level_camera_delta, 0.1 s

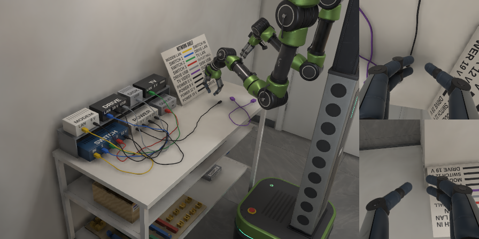R 406 794 2079, -36 90 26, -58 0 -82, 25, tips 0 -21 146, 12 20 146, -12 21 147. L 203 901 1804, 6 100 7, -88 2 47, 19, tips 0 19 145, 12 -17 146, -12 -18 146. Base. Camera 1764, 2 51 86, 100 -3 0

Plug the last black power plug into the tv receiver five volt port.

R500500500500500500501t500500500i500500500m500500500 L542524517503521502501t500500499i500500500m500500500 B500500500
